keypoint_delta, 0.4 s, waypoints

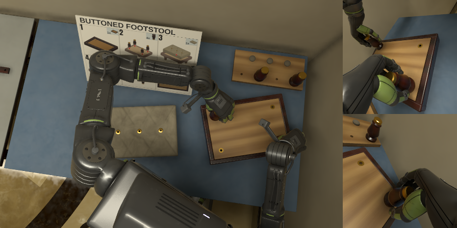R 407 1149 113, 0 100 -1, 88 0 48, 53, tips 15 13 124, 21 81 126, 4 81 125, -12 80 122, -27 81 109. L 165 1153 211, 0 100 0, -80 0 61, 37, tips 15 -22 124, 21 -74 125, 4 -74 125, -12 -67 122, -28 -70 109. Base. Camera 1236, 0 98 18, 100 0 0

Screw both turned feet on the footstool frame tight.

R499502499552498471445500526t500505500i500494500m500495500r500495500l500498500 L500500500512500491487501509t501479495i499515497m501508498r500500500l500499500 B500500500
